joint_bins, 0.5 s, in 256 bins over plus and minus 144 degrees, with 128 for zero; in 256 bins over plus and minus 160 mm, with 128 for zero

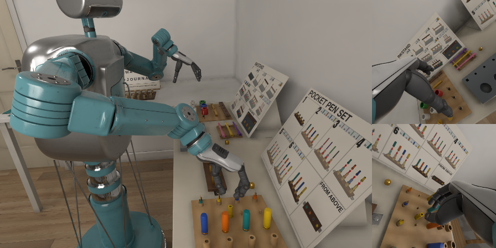R joints 111 77 -126 117 -144 58 -93, 489 -418 84, 7 -3 -100, 91 -41 7, 21, tips 15 29 125, 24 64 125, 7 65 126. L joints 51 48 -23 144 52 -115 56, 409 238 225, 0 0 -100, -100 0 0, 96, tips 15 12 123, 21 -106 124, 4 -106 125. Torso joints 286. Base. Camera 388 -909 492, 0 92 -40, 100 -3 -7

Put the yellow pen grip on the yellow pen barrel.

125 127 128 127 125 126 131 55 128 128 128 128 128 128 128 128 128 128 128 128 128 128 128 128 255 128 128 128 128 128 128 128 128 128 128 128 128 128
